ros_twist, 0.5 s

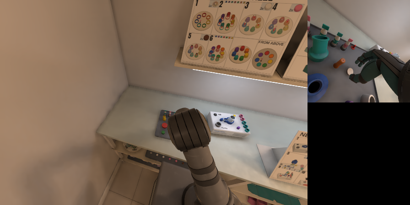R 456 70 45, 0 0 -100, 87 -50 0, 33, tips 13 16 104, 20 62 105, 5 62 105. Base. Head 17 49. Camera 14 182 734, 63 19 -75, 29 -96 0

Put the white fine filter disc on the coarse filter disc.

twist: {linear: {x: 0.000, y: -0.001, z: -0.046}, angular: {x: 0.00, y: -0.01, z: -0.02}}
gripper: {position: 0.034}
thumb: {thumb_x: 0.000, thumb_y: 0.000, thumb_z: 0.000}
index: {index_x: 0.000, index_y: 0.000, index_z: 0.000}
middle: {middle_x: 0.000, middle_y: 0.000, middle_z: 0.000}
cmd_vel: {linear: {x: 0.000, y: 0.000}, angular: {z: 0.000}}
head: {pan: 0.00, tilt: 0.00}
